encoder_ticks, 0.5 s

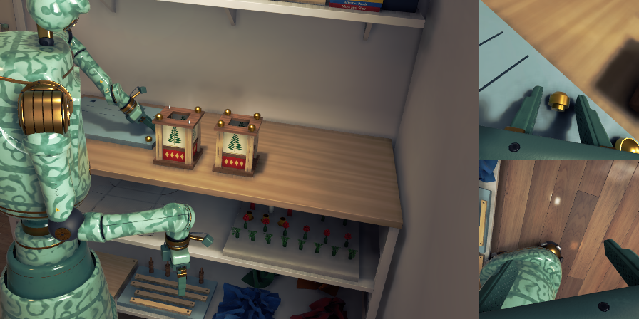R joints 6 -1 11 102 136 123 126, 370 -297 681, 0 0 -100, 0 -100 0, 110. L joints 55 92 -95 120 1 -34 107, 410 452 825, 71 2 -70, 3 -100 0, 42. Torso joints 306. Base. Camera 180 -1328 1625, 29 84 -47, 95 -29 6
2114,2032,2177,3208,3600,3448,3479,110,2674,3098,968,3412,2056,1663,3262,42,306,0,0,2048

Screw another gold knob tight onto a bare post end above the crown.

2115,2032,2177,3208,3600,3448,3479,110,2710,3067,1096,3374,2773,1516,2723,42,306,0,0,2048
